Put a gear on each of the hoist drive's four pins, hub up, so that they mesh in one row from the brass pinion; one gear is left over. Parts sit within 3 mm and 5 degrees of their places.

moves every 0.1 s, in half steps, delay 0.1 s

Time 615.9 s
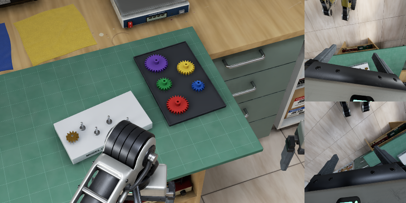C553 R580704366500600500400500504110e627665314 L491699342500600500400500505110e459670283

hold
B504500496
B513500484
B527499469
L503502505 B540498454
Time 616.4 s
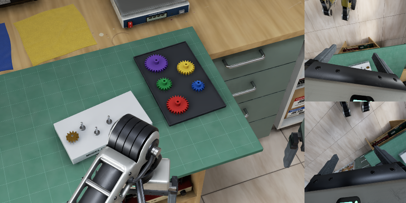C553 R583704368500600500400500508110e628665315 L494699347500600500400500508110e459670287

R503502503 B550498442
B556497434
R502500500 B560496429
B561496428
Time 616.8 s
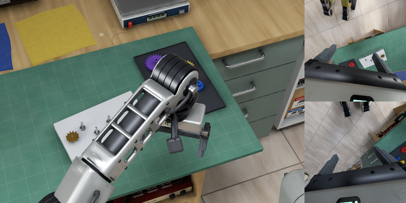C553 R603704384500600500403500525110e637665323 L512700379500600500403500525110e466670323

B559496430
B554497437
B545497447
B534498459
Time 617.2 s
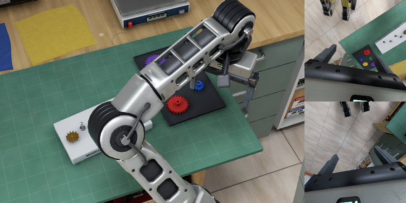C553 R630705398500600500410500544110e651665330 L539700411500600500410500544110e483670366

B522499473
hold
R496498501 L496500499
R496498499 L495498497
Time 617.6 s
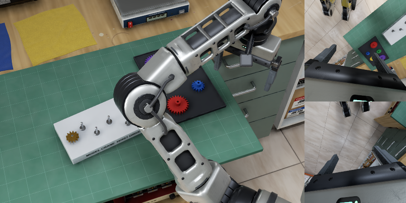C553 R639705401500600499413500550110e657665333 L550700420500600500413500550110e494670383

hold
hold
hold
hold
L496508513500492500500e496508513
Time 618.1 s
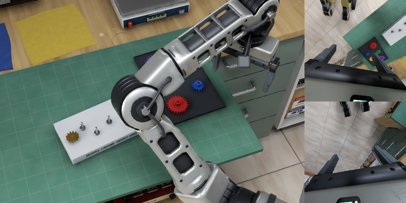C553 R638704400500600500413500550110e657665333 L549699419500600500413500550110e493670382

L490518528500482500500e492516525
L483532553500476500500e490520532
L478544572500474500500e494520531
L472554585500470500500
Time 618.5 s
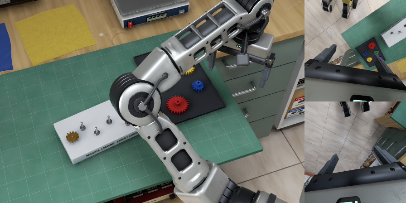C553 R638704400500600500413500550110e657665333 L547703425500600500408500540110e491673386

L470558589500468500460
L471556591500468500460
L471556591502466500460
L469558593502466500461
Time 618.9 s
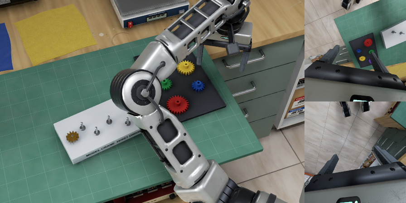C553 R638704400500600500413500550110e657666333 L541713442500600499402500521093e492677394

L469558593502464500500
L471556593502464500500
L471556591502464502500
L472560589502466502500
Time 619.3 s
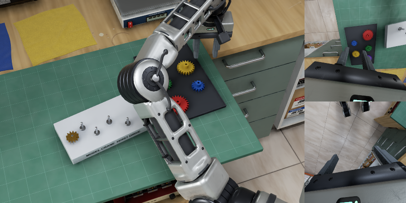C553 R638704401500600500413500550110e657666333 L535726461500600499400500495039e496681403

L474566585502466500500
L475574578502466500500
L479580568502468500500
L487578548502470500500
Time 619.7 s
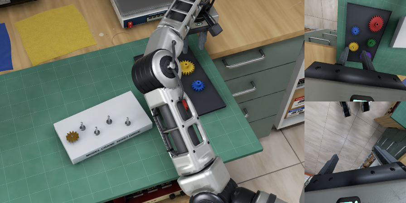C553 R638704400500600500413500550110e657666333 L528741481500600500406500467039e503687414

L492570529502472500500
L496550515502476500500
L501532506500480500500
L502514502500488500500
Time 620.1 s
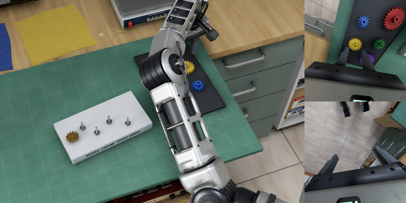C553 R638704401500600500413500550110e657666333 L525756489500600500415500448039e506693420

hold
hold
L500500500
hold
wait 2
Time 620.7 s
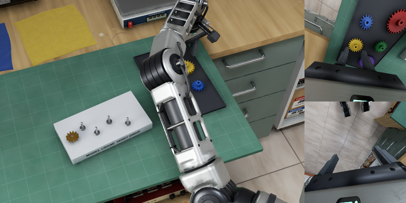C553 R638704400500600500413500550110e657666333 L525758489500600500418500443039e506694420

hold
hold
L500500498
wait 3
L500510498
L499522496
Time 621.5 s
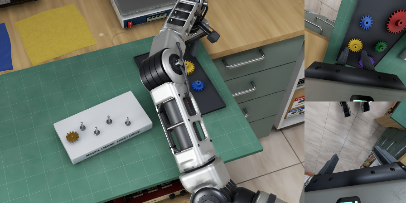C553 R638704400500600500413500550110e657666333 L525758489500600500418500443039e506694420

L499534496
L500536498500500500492
L500528498
L500518498
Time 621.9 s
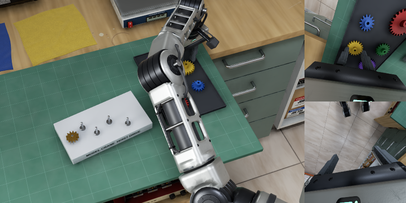C553 R638704400500600500413500550110e657666333 L525764488500600500418500443030e505695420

L500510500
hold
hold
L500498500500500498470
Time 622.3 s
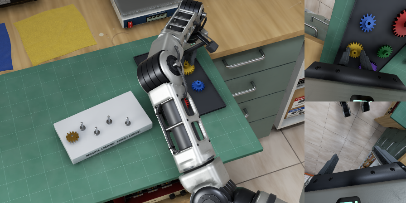C553 R638704401500600500413500550110e657666333 L525767488500600500418500443031e504696421

hold
L500500500500500500500
hold
hold
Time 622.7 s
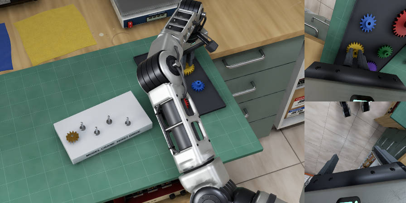C553 R638704400500600500413500550110e657666333 L525767488500600500418500443015e504696421

hold
L500484500
L500466498
L495436495500498500500
L486416490500496500500
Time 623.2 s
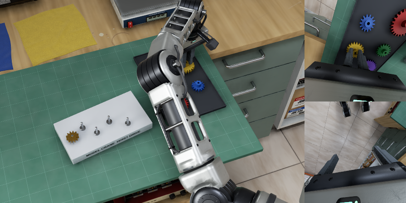C553 R638704401500600500413500550110e657666333 L525763488500600500418500443015e504695420

L462424471500496500500
L436448449500496500500
L418474435498494500500
L413492432498494500500e418502433
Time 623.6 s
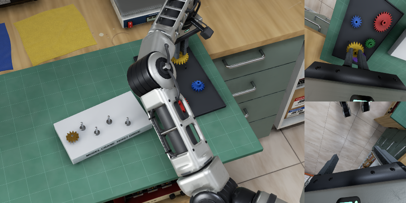C553 R638704401500600500413500550110e657666333 L518748482500600501419501441015e497690412

L411502430498494500500e421512428
L411504428498492502500e427520426
L411504428498492502500e435522426
L413502430498494500500e449512422
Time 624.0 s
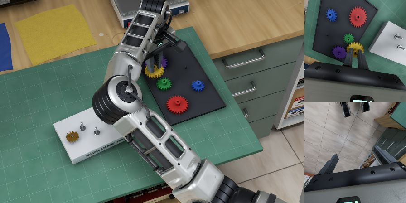C553 R638704400500600500413500550110e657666333 L499747467500600501422501437015e480692397

L411502428498494500500e462502421
L411502428498492502500e473494421
L411502428498492502500e481492422
L409502428498492500500e487492425
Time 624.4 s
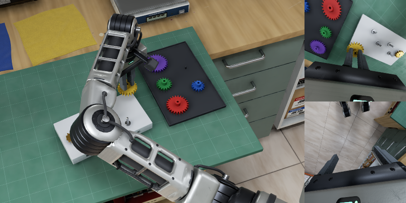C553 R638704400500600500413500550110e657666333 L480748452500600501425501433015e471694380

L409502430498494500500
L413502432500494502500
L425508440500494502500
L439514452498494500500
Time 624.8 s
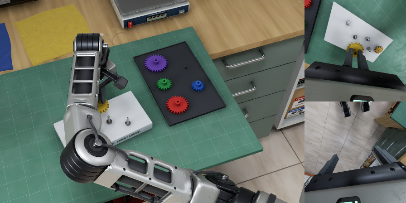C553 R638704401500600500413500550110e657666333 L462748437500600500429501430015e468693364

L461518469498494500500
L480516485
L493510495500498502500
hold
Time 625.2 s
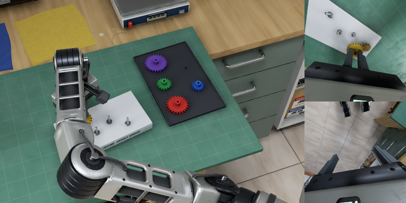C553 R638704400500600500413500550110e657666333 L453752429500600500431500427015e467694359

L500500500
hold
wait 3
L500500500500504500500
L500500500500510500500
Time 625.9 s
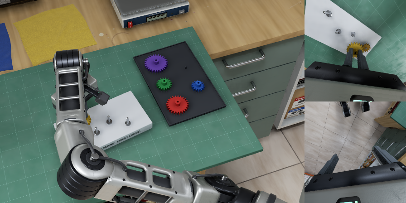C553 R638704400500600500413500550110e657666333 L452752429500600500432500427015e467694358

L500500502500514500500
L500500502500516500500
L500502500500512500500
L500506500500506500500
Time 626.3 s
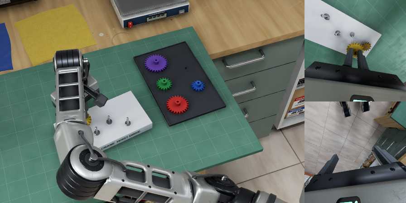C553 R638704401500600500413500550110e657666333 L453752429500600500424500435015e467695359

L500510500
L500510500
L500510500
L500510500
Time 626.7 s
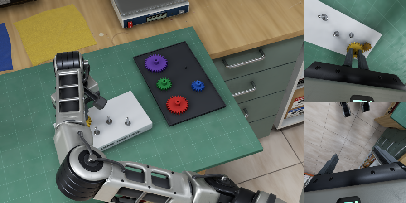C553 R638704400500600500413500550110e657666333 L452754429500600500423500436015e467695359

L500512500
L500510500
L500510500
L500510500
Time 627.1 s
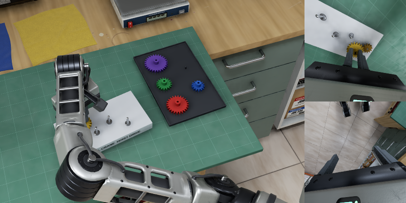C553 R638704400500600500413500550110e657666333 L452756429500600500423500436015e466696359

L500510500
L500510502
L500510500
L500510500
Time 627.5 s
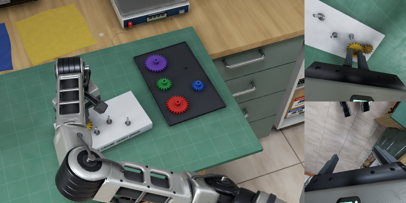C553 R638704400500600500413500550110e657666333 L453759429500600500423500436015e466697359

L500508500
hold
hold
L500502500500500498512
hold
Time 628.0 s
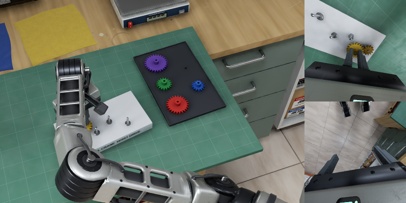C553 R638704400500600500413500550110e657666333 L452760429500600500424500436015e466697359

L500502500500500500500
hold
hold
hold
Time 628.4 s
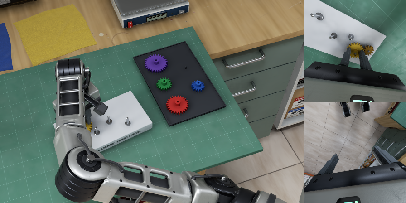C553 R638704400500600500413500550110e657666333 L453760429500600500424500436027e466697359

L500484500
L505468503
L526456512
L552454527500502500512
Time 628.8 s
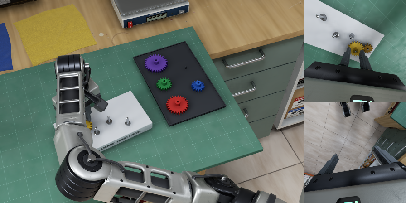C553 R638704400500600500413500550110e657666333 L453755430500600500424500436027e466696359

L580470539
L596490547500502500500
L602502550500504500500
L604502550
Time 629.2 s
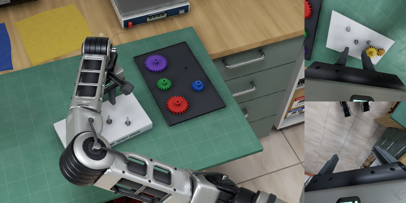C553 R638704400500600500413500550110e657666333 L471750439500600500422500437039e468693365

L604502550500502498500
L602502550500504498500e514504571
L602502552e521504574
L602502552502504500500e527506577
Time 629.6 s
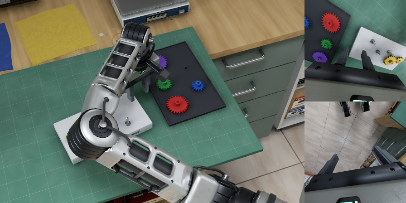C553 R638704400500600500413500550110e657665333 L493751449500600499421499439039e470694379

L602502552e535502576
L602502552e549488574
L602508550502502498500e562476570
L598516549502504498500
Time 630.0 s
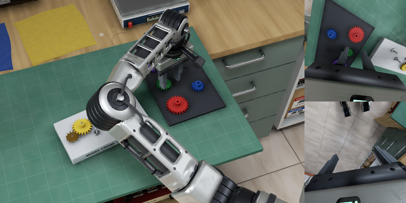C553 R638704400500600500413500550110e657665333 L512751459499600500420499440039e478693396

L585524542502504498500
L568530535502504498500
L546526524502504500500
L526518514
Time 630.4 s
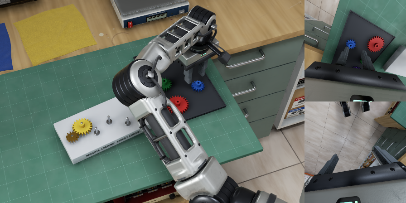C553 R638704401500600500413500550110e657665333 L532757468500600499418500442039e492689408

L511508508
hold
L500500502
hold
hold
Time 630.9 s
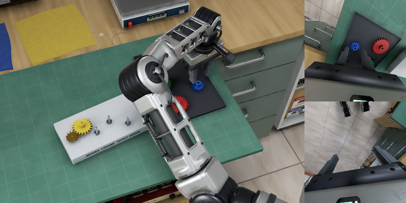C553 R638704400500600500413500550110e657665333 L534759470500600500418500443039e495689411

L498510500
L498522502
L500532502
L500534500500500500492
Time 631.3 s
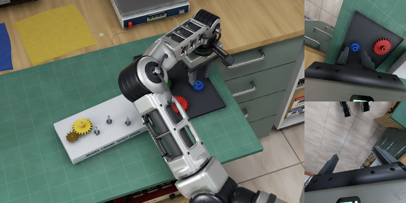C553 R638704400500600500413500550110e657665333 L534762470500600500418500443039e495690411

L500526500
L500516500
L500508500
hold
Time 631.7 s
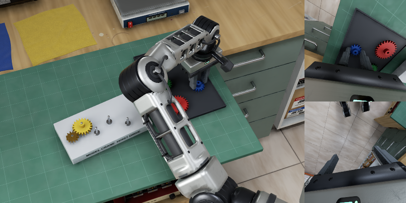C553 R638704400500600500413500550110e657665333 L534767470500600500418500443031e495692412

hold
L500500500500500500469
hold
hold
hold
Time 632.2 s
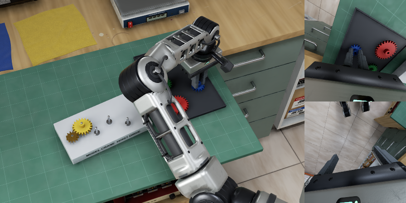C553 R638704400500600500413500550110e657665333 L534767470500600500418500443015e495692412

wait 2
L500484500
L500464500
L493434497
L482414488500498500500
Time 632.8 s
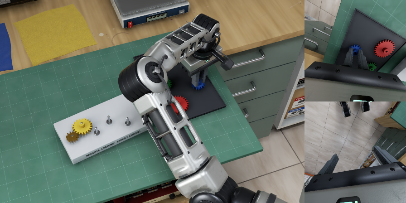C553 R638704401500600500413500550110e657665333 L534763470500600500418500443015e495691412

L455424470498494500500
L427450456498492500500
L407478445498494500500
L403496441500494500500e421534430
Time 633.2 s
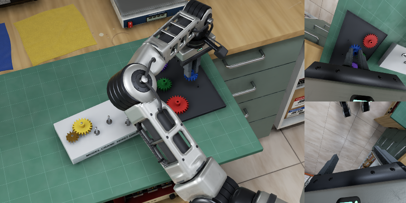C553 R638704400500600500413500550110e657665333 L525748464500600500420501440015e487689403

L402504439498492502500e436522422
L402504437498492502500e452510418
L400504437498492502500e461504413
L400504437498492500500e473496413
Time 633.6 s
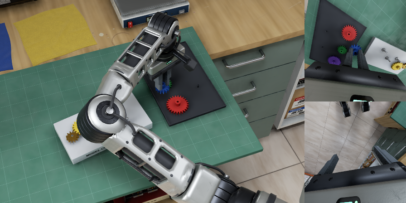C553 R638704401500600500413500550110e657665333 L504747452501600501423501436015e472694386

L400504439498492500500
L400502439498492502500
L400502437498492502500
L402504439498492502500
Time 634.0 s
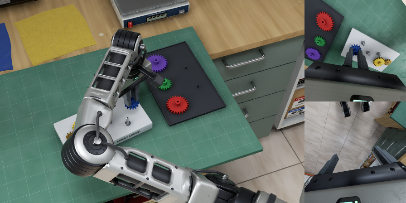C553 R638704400500600500413500550110e657665333 L483748439501600500427501432015e468694368

L416510447500494500500
L431516457500494500500
L456518474498494502500
L476518487498496502500
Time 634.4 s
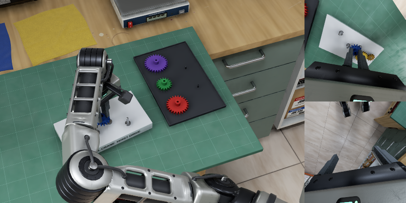C553 R638704400500600500413500550110e657665333 L465750427501600500430501428015e467695355

L491512495
L498504498500498500500
hold
hold
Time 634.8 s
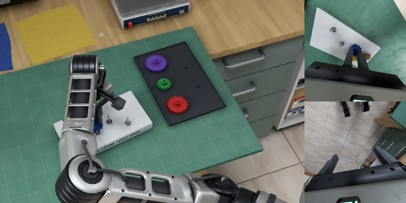C553 R638704400500600500413500550110e657665333 L462752425500600500432500427015e467695354

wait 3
L500502500
L500506502
L500510502
L500510500
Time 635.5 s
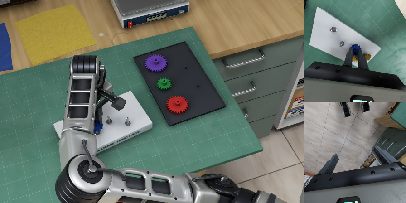C553 R638704400500600500413500550110e657665333 L462753426500600500432500427015e467695354

L500510500
L500510500
L500512500
L500510500
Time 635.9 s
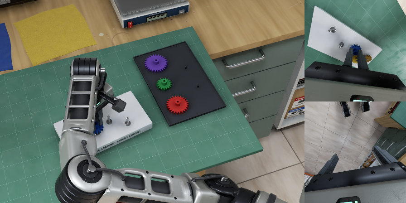C553 R638704400500600500413500550110e657665333 L462755426500600500432500426015e467696354

L500510500
L500510500
L500510500
L500510500
